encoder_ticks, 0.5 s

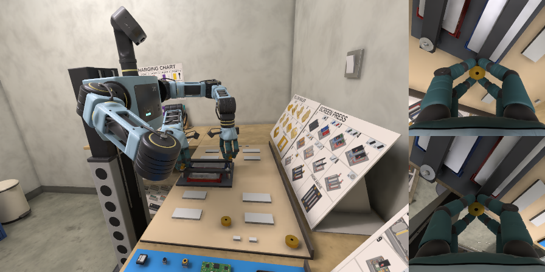R joints 61 29 -87 139 65 -101 159, 238 -51 75, 0 0 -100, 61 -80 0, 2, tips 19 -10 130, 19 8 131, -19 8 130, -19 -10 131. L joints 87 26 -99 102 -95 80 -165, 428 46 76, 0 0 -100, -47 88 0, 3, tips 19 10 130, 19 -9 130, -19 -8 131, -19 9 130. Torso joints 661. Base. Camera 494 -720 410, -21 93 -29, 98 19 -9
2744,2383,1064,3626,2784,894,3853,2,19,-10,130,19,8,131,-19,8,130,-19,-10,131,3037,2345,920,3210,963,2959,165,3,19,10,130,19,-9,130,-19,-8,131,-19,9,130,661,0,0,2048

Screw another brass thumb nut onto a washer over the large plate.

2838,2384,996,3627,2825,964,3232,10,20,-14,130,19,12,130,-19,11,130,-19,-13,131,3029,2342,929,3207,958,2969,829,10,19,12,130,19,-13,130,-19,-11,131,-19,15,130,661,0,0,2048
